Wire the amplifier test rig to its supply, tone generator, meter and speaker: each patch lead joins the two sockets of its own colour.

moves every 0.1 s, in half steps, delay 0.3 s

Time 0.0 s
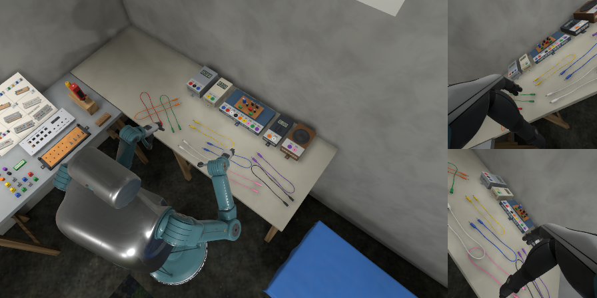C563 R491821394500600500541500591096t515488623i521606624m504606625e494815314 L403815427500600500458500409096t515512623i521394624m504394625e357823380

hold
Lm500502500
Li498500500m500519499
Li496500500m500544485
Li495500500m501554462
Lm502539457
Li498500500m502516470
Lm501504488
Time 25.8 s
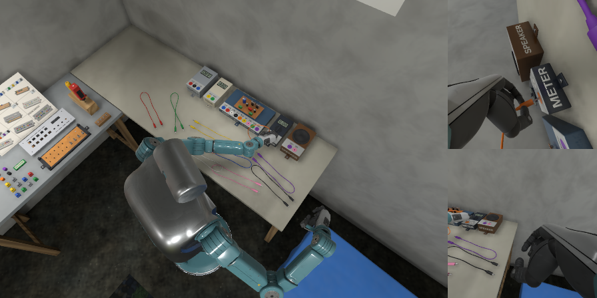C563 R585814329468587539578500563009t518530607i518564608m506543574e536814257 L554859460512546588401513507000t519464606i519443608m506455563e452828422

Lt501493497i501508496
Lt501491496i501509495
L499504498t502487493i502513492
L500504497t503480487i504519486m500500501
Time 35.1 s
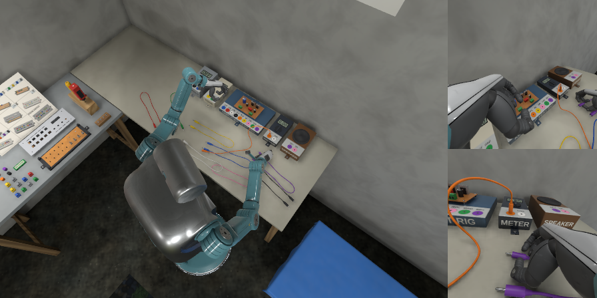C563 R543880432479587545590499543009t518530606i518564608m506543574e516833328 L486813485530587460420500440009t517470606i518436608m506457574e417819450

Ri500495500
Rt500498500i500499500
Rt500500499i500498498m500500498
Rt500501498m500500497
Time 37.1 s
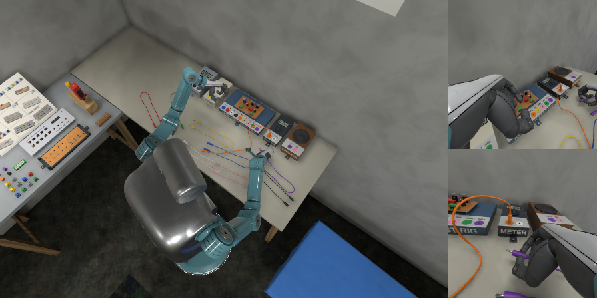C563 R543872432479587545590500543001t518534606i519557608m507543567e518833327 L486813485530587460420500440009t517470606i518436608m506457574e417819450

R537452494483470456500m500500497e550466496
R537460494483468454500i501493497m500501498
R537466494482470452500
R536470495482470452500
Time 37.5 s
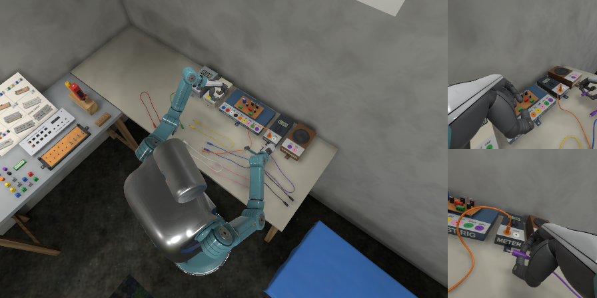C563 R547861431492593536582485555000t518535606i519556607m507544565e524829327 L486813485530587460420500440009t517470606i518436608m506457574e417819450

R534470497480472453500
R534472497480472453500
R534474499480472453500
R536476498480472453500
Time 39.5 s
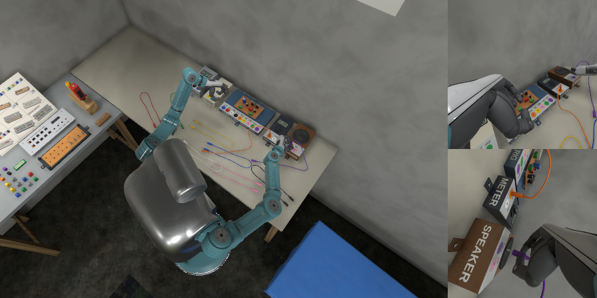C563 R583851437585548521481491598000t518535606i519556608m507545563e538809334 L486813485530587460420500440009t517470606i518436608m506457574e417819450

hold
hold
hold
R498506501498498491500
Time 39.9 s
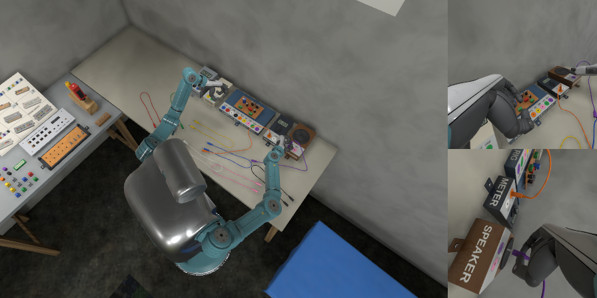C563 R583851437585548521481491598000t519535606i519556608m507545563e538810334 L486813485530587460420500440009t517470606i518436608m506457574e417819450

R498514501494494484500
R498516501
R500512500496498495500
R502514499
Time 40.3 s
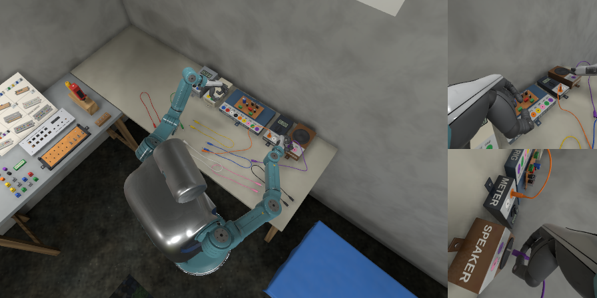C563 R583851437586547522480492598000t519535606i519556608m507545563e538810334 L486813485530587460420500440009t517470606i518436608m506457574e417819450

R502516499500500500500
R500510500
Rt500508496i501493496
R500504500t501509495i502491495
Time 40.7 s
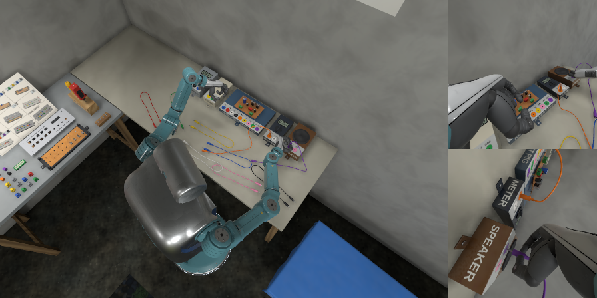C563 R583855437588543522477496597000t519535606i519556608m507545563e536811335 L486813485530587460420500440009t517470606i518436608m506457574e417819450

Rt501511494i502490494
Rt501513493i502488493
Rt502517490i503485490
R502506499t503524483i504478482m500500501
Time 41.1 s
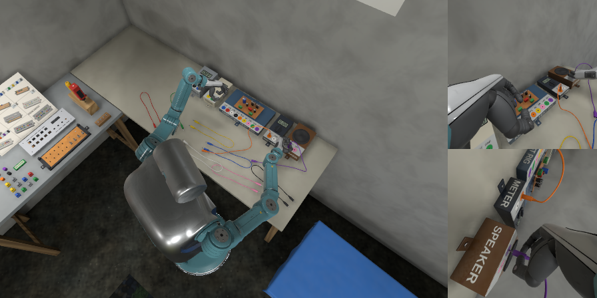C563 R583855437588543522477496597000t518535606i519556608m507545563e536812335 L486813485530587460420500440009t517470606i518436608m506457574e417819449

R500508497t505526481i503475479
R500512497t506527481i505474479
R500518497
R500524497m500500499
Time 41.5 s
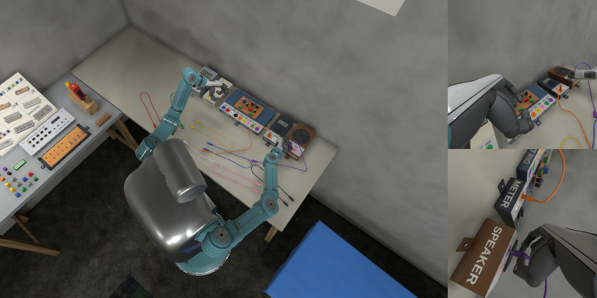C563 R583855437588543522477496597000t516536606i520556608m507545563e535812335 L486813485530587460420500440009t517470606i518436608m506457574e417819450

R499526496t505527480
R499532493
R500536494
R502530496
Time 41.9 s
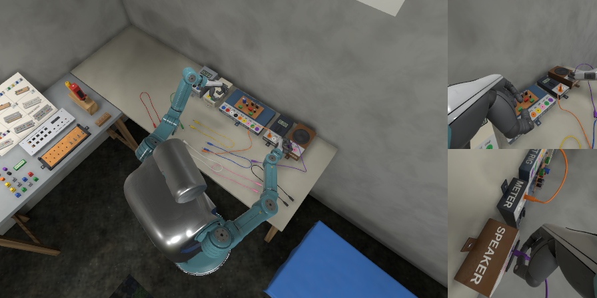C563 R583857437588542523477495597000t517536606i518556609m507545563e535813335 L486813485530587460420500440009t517470606i518436608m506457574e417819450

hold
hold
R500516494
R500506494
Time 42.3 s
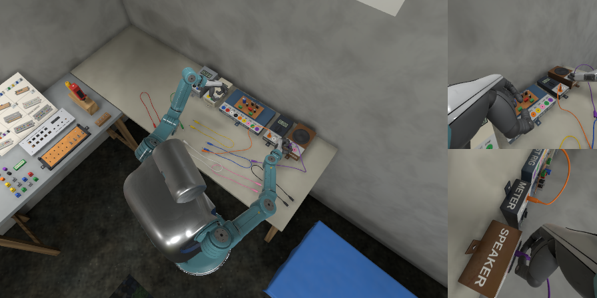C563 R583859437588542523477495597000t515537606i518557609m507545562e533814336 L486813485530587460420500440009t517470606i518436608m506457574e417819449

R500498494e513492494
R500494494
Ri507474477
R500498497
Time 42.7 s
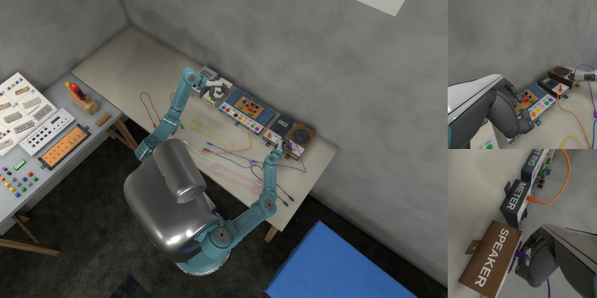C563 R583859437588543523477495597000t514537606i518557609m507545562e534814335 L486813485530587460420500440009t517470606i518436608m506457574e417819449

R500500497
hold
hold
Rt503514491i504484490
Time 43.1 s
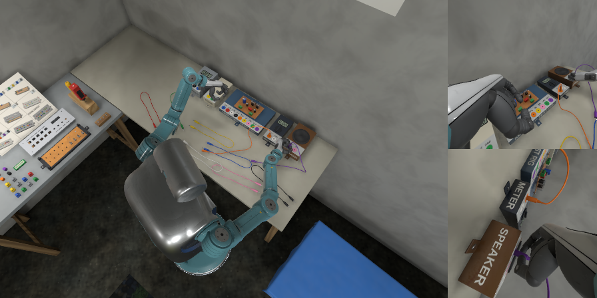C563 R583858436588543522477496597000t516537606i518557609m507545562e535813335 L486813485530587460420500440009t517470606i518436608m506457574e417819450

Rt500501500i500499500
Rt500499500i500501500
Rt500498500i500502500
Rt500498500i500501499
Rt500497500i500501499
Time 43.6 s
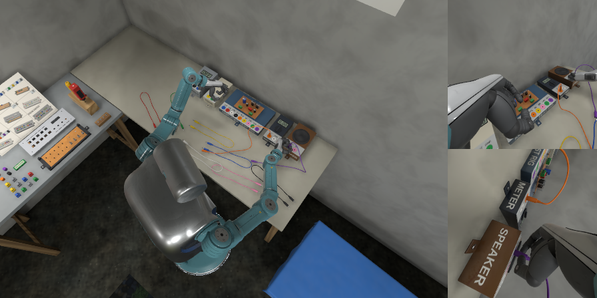C563 R582858436588543523477495597000t516537607i518557610m507545562e535813335 L486813485530587460420500440009t517470606i518436608m506457574e417819450

Rt501493501i499507498m500499504
Rt501495500m500499506
Rt501497500m500500506
Ri500500499m500500506
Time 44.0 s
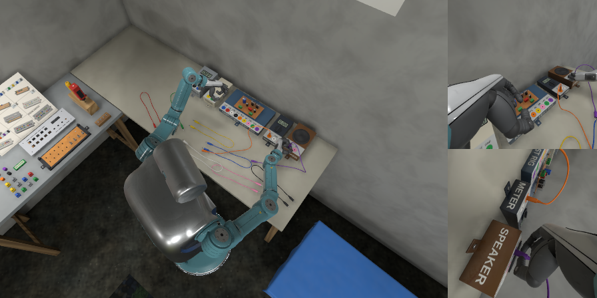C563 R583858436588543522477496597003t516534607i518560610m507545562e535813335 L486813485530587460420500440009t517470606i518436608m506457574e417819449

R497496500t501500500i500498500m499500505
R494490500m499499504
R486486496
R473486494
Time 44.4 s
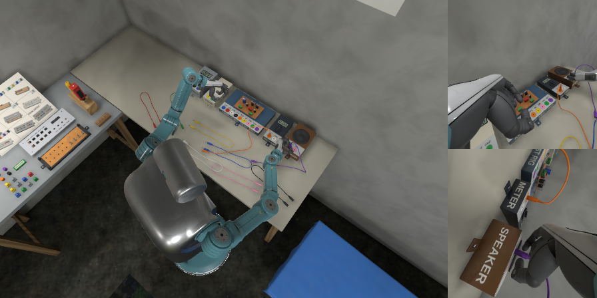C563 R583858436588543522477496597010t517529607i517566608m507544571e535813335 L486813485530587460420500440009t517470606i518436608m506457574e417819450

R462488490
R455490488m500501501
R465494491
R483498496
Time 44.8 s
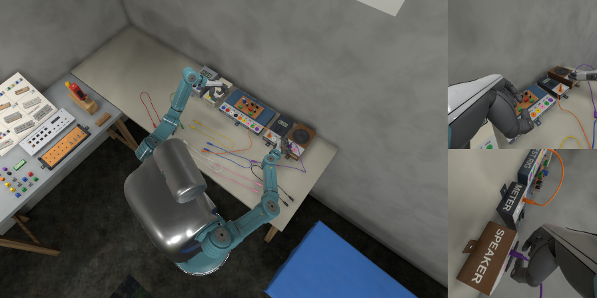C563 R580856435588543522477496597009t517530607i517565608m506543573e537812333 L486813485530587460420500440009t517470606i518436608m506457574e417819450

hold
hold
R500468500
R500436500
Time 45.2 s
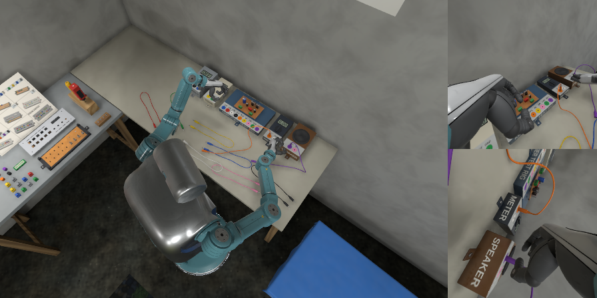C563 R573854434588543522477496597009t518530607i517565608m506544574e538814330 L486813485530587460420500440009t517470606i518436608m506457574e417819449

R500416500
R499420498e529458496
R500448500
R500480500
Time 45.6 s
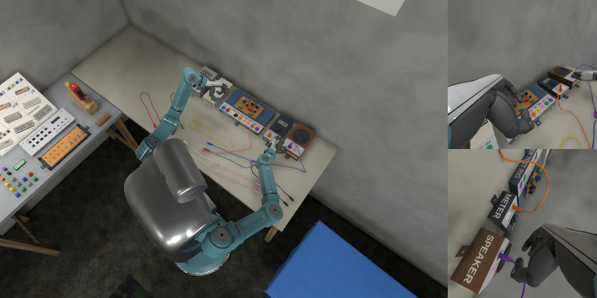C563 R573848433588543522477496597010t518530607i517565608m506544574e540811329 L486813485530587460420500440009t517470606i518436608m506457574e417819450

hold
hold
B500501501
B499503509
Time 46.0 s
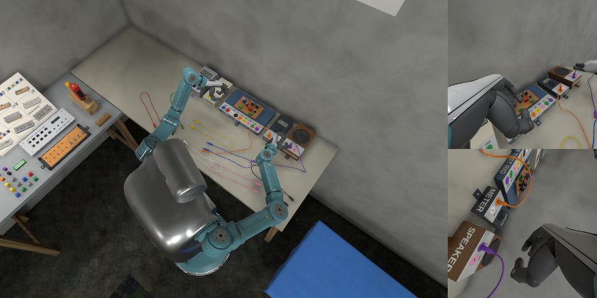C563 R573837433588543522477496597010t518530607i517565608m506544574e544806328 L486813485530587460420500440009t517470606i518436608m506457574e417819449

B499508522
B499515538
B498521552
B497524562
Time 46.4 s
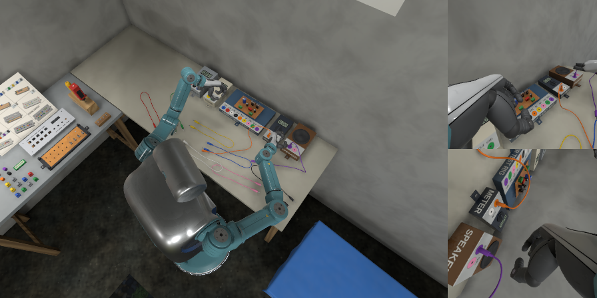C563 R571837436587543524476496597010t518530607i517565608m506544574e544806329 L483813486530587461421500439009t517470606i518436608m506457574e416819450

B497526568
B497527571
B497526569
B498524562
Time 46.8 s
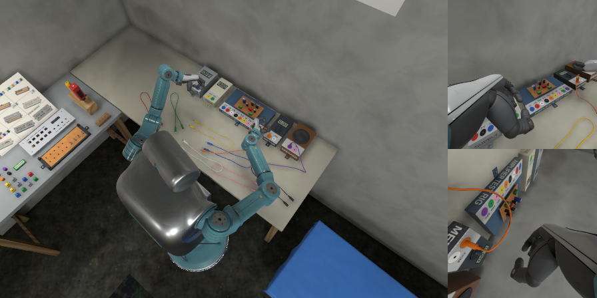C563 R541837467581543540458496591010t518530607i517565608m506544574e535806358 L445813500537587467434500425009t517470606i518436608m506457574e385819451

B498520552
B498515540
B499509525
B500503510
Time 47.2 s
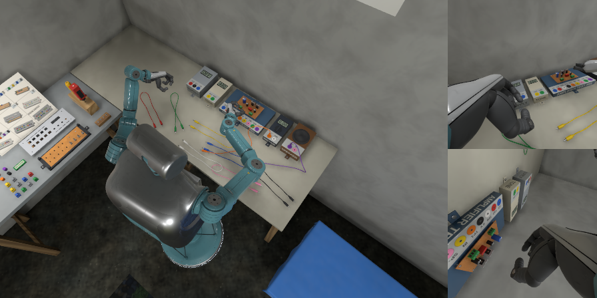C563 R510837490573543553443496582010t518530607i517565608m506544574e524806379 L410813506543587474448500415009t517470606i518436608m506457574e362819447

hold
hold
R500500500
hold
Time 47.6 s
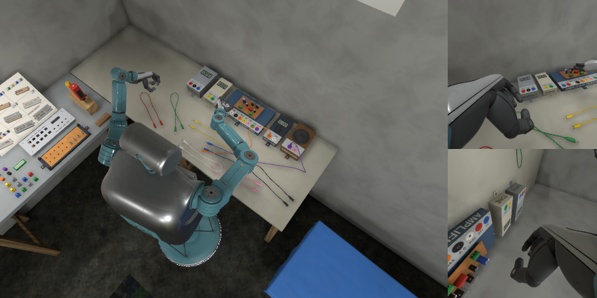C563 R497837496570543558438496578010t518530607i517565608m506544574e517806389 L396813506544587477453500412009t517470606i518436608m506457574e350819444

hold
hold
hold
hold
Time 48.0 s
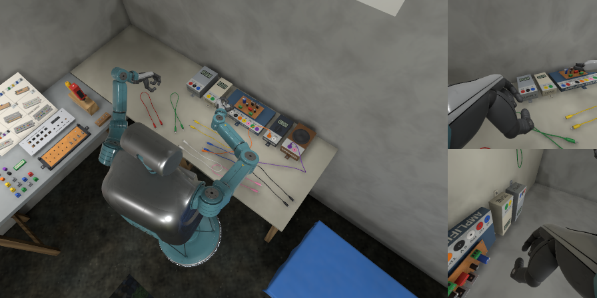C563 R498837496570543558438496578010t518530607i517565608m506544574e517806389 L397813506544587477453500412009t517470606i518436608m506457574e351819444

hold
R502502499500502503500
R502508493498504510500
R504514486495508518500e501516489
R507522481492512528500e501526483
R509528474492514536500e503532476
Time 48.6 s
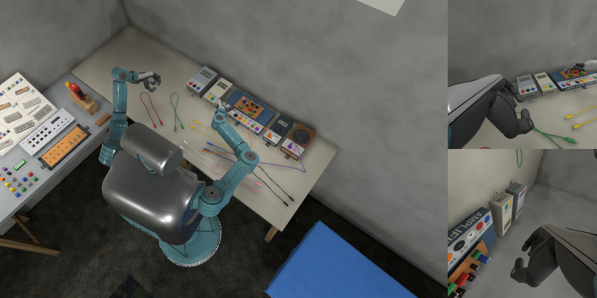C563 R498837496570543557438495578010t518530607i517565608m506544574e517806389 L397813506544587477453500412009t517470606i518436608m506457574e350819444

R514534467490518543500e503538470
R518536457487522549500e502544463
R523540451485526556500e503548458
R528540444483528560500e502550451
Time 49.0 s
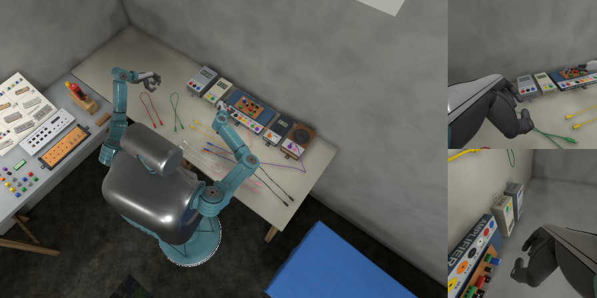C563 R499843491562561548448487584010t518530607i517565608m506544574e518812384 L397813506544587477453500412009t517470606i518436608m506457574e350819444

R535540437485528561500e501550443
R542538429485530561500e500550436
R546534422485532561500e499548432
R552530417486532560500e498544428
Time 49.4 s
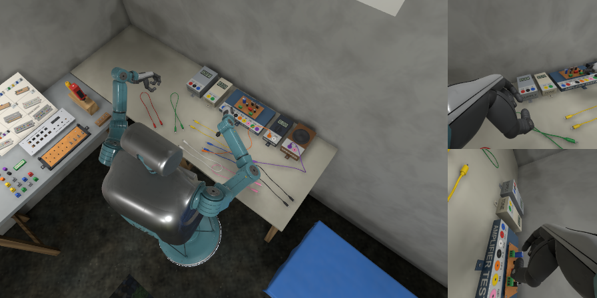C563 R503851481543584533469480593010t518530607i517565608m506544574e518820377 L397813506544587477453500412009t517470606i518436608m506457574e350819444

R557524413489530557500e498540422
R561518409492530552500e497534420
R562512406493528546500e495530422
R562506406494526542500e495522425
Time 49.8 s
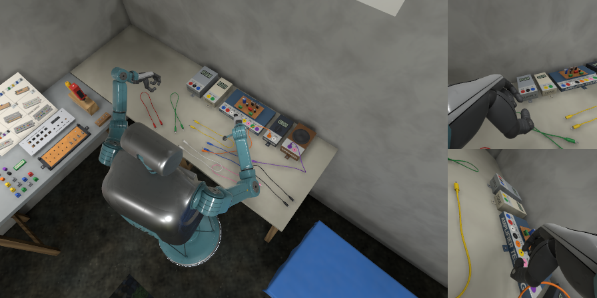C563 R511859464506598517499483598010t518530607i517565608m506544574e518830362 L397813506544587477453500412009t517470606i518436608m506457574e350819444

R559502409496524535500e495518427
R554496413498522531500e496512432
R547492420498518525500e497508439
R542490429500516518500e496504447
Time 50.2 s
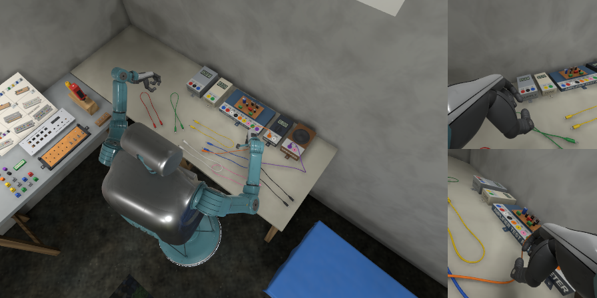C563 R522861445474595515524491597010t518530607i517565608m506544574e517837345 L397813506544587477453500412009t517470606i518436608m506457574e350819444

R532490440499512514500e496502456
R524492452499508511500e498498467
R518494466498506507500e499498477
R510496481500504503500
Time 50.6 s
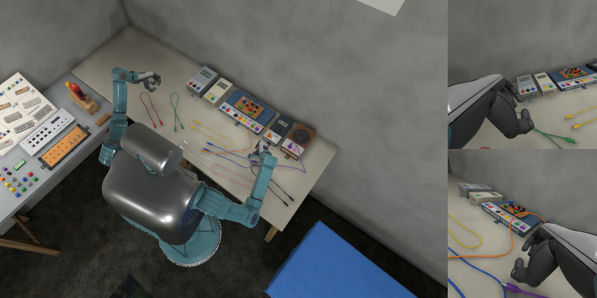C563 R532860428459589520538497592010t518530607i517565608m506544574e516839332 L397813506544587477453500412009t517470606i518436608m506457574e350819444

hold
hold
hold
R500524500
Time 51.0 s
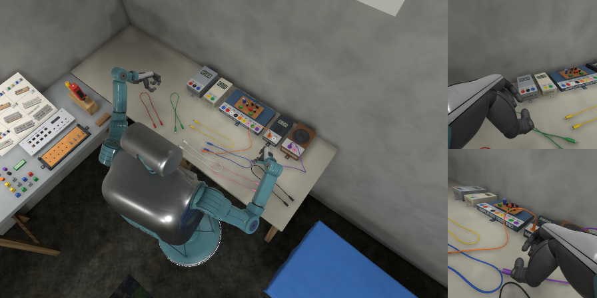C563 R535858420455587521543500590010t518530607i517565608m506544574e515838326 L397813506544587477453500412009t517470606i518436608m506457574e350819444

R500548500
R500560500
R497558500498500501500
R487550503487500503500
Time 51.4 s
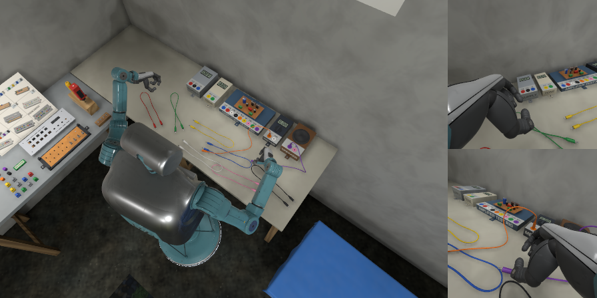C563 R535863420455587522543500590010t518530607i517565608m506544574e514839326 L397813506544587477453500412009t517470606i518436608m506457574e350819444

R478542506478500506500
R480536507478500506500
R484534503484500506500
R493528501491500502500
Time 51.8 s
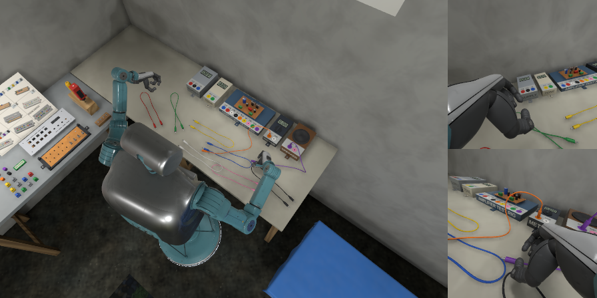C563 R534872420453587516543506590010t518530607i517565608m506544574e512840327 L397813506544587477453500412009t517470606i518436608m506457574e350819444

R497522500
R500512500
hold
R499506498
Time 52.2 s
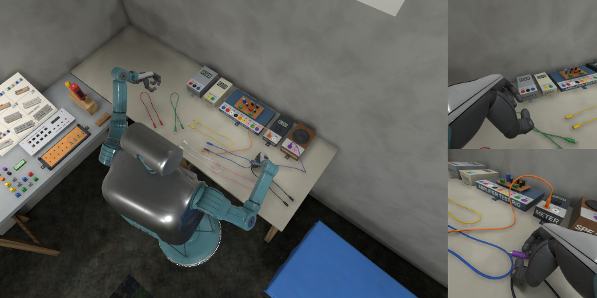C563 R531879420451587508542516589010t518530607i517565608m506544574e513840331 L397813506544587477453500412009t517470606i518436608m506457574e350819444

hold
Rt500502500i500498501
Rt500505500i500496501
hold
Ri500496501
Rt500502500i500496501
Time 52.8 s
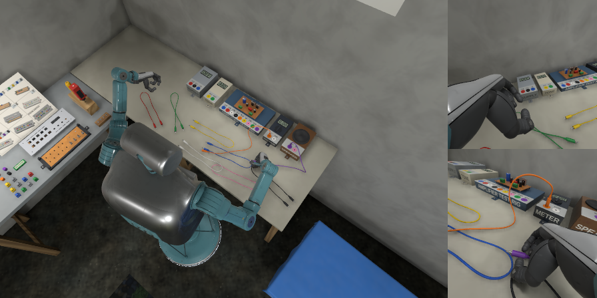C563 R531880421451587509543515589008t518531607i518563607m506544574e512840331 L397813506544587477453500412009t517470606i518436608m506457574e350819444

Ri501495500
Rt500498500i500499500
Rt500500498i500499499m500500499
Rt500502498i500498499m500500497
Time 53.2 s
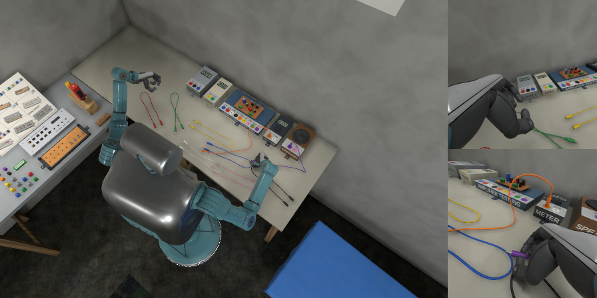C563 R531880421451587509543515589001t518535607i518558608m506544574e512840331 L397813506544587477453500412009t517470606i518436608m506457574e350819444

R499500498
R499496498t501503499i501497499m500500497
R500490500m500500497
R500484500i500498499m500500497
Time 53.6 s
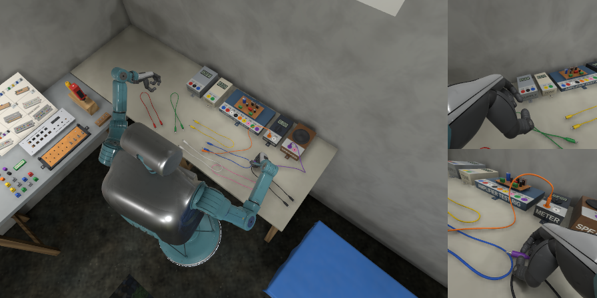C563 R531880420451587508542515589001t517534606i519557607m506544572e512840331 L397813506544587477453500412009t517470606i518436608m506457574e350819444

R500480500t500502499m500500497
R502476499
R503468500
R501466502
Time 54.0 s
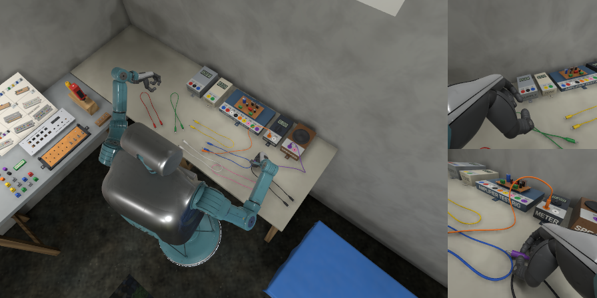C563 R531878420451587508542516589001t518534606i519557607m506544569e513840331 L397813506544587477453500412009t517470606i518436608m506457574e350819444

R500478500
hold
hold
hold
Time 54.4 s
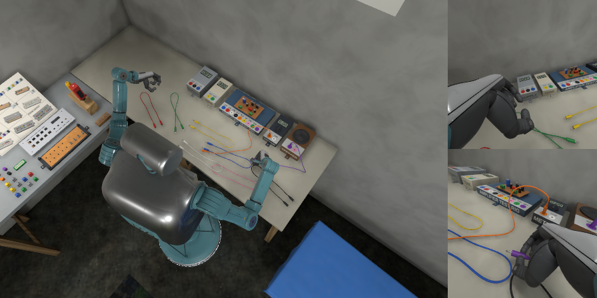C563 R531871420451587508542516589001t518534606i519557607m506544567e514839331 L397813506544587477453500412009t517470606i518436608m506457574e350819444

R498474507499498493500t500504499i501496499m500500501
R500448518499496480500t500506497i501494497m500500499
R502438538497492466500t500507497m500501498
R503446556494488457500m500500497
R503456564495486451500t500507497i501493496m500500497
